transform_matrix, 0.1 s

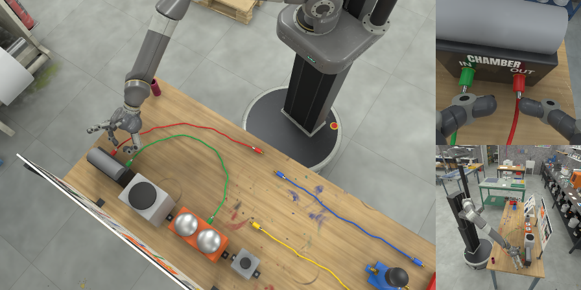R 833 -223 68, 66 12 -75, 27 -96 8, 26, tips 0 -26 158, 30 126 155, 0 23 160, -30 126 156. Base. Camera 824 459 1297, -21 -32 -92, -75 66 -7
matrix: 0.705 0.268 0.656 0.833 0.254 -0.960 0.119 -0.223 0.662 0.083 -0.745 0.068; gripper: 0.026; thumb: 0.000 -0.026 0.158; index: 0.030 0.126 0.155; middle: 0.000 0.023 0.160; ring: -0.030 0.126 0.156
base: 0.000 0.000 0.000

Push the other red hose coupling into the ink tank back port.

matrix: 0.653 0.398 0.644 0.795 0.331 -0.915 0.229 -0.195 0.681 0.064 -0.730 0.077; gripper: 0.029; thumb: 0.000 -0.027 0.158; index: 0.030 0.126 0.156; middle: 0.000 0.025 0.160; ring: -0.030 0.125 0.157
